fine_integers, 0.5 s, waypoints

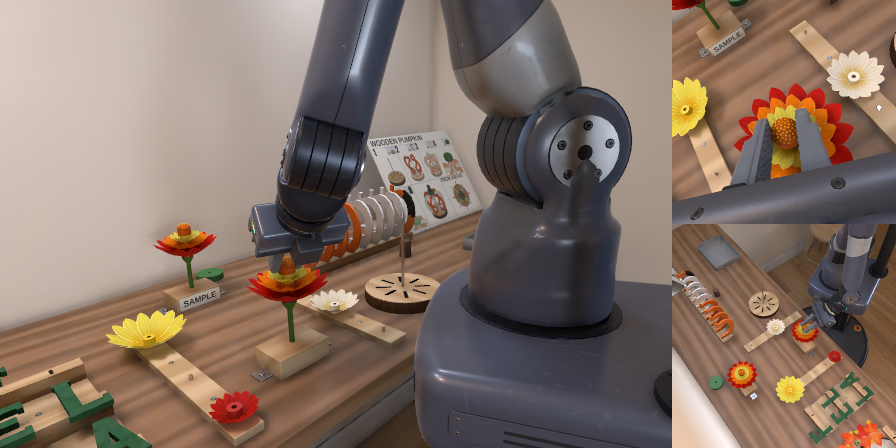R 377 -9 954, 50 -51 -70, -71 -71 0, 23. Base. Camera 94 500 1154, 36 -90 -25, -93 -36 -4
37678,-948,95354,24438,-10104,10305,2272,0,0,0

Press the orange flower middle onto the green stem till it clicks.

37636,-830,95536,24441,-10096,10287,5972,1,-2,-2
